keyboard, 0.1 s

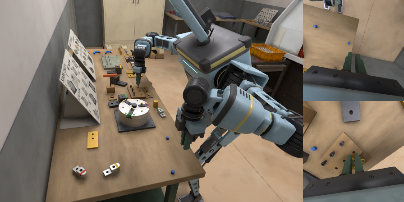R -43 605 1195, -1 100 0, 26 0 96, 9. L 153 479 502, 1 100 0, 28 0 -96, 12. Base. Camera 661, 4 53 85, 100 -8 0

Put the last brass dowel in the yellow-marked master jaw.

R> a1 r15 s12 q4 x3
